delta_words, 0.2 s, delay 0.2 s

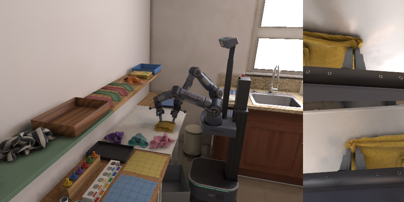R 224 905 1975, -17 98 4, -24 0 -97, 8. L 108 905 2003, 17 98 -4, 23 0 97, 4. Base. Camera 1670, 0 33 94, 100 -1 0

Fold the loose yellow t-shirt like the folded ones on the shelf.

R right 1 up 44 tipaway 0 close 3 L right 1 up 44 tipaway 0 close 4 B500500500
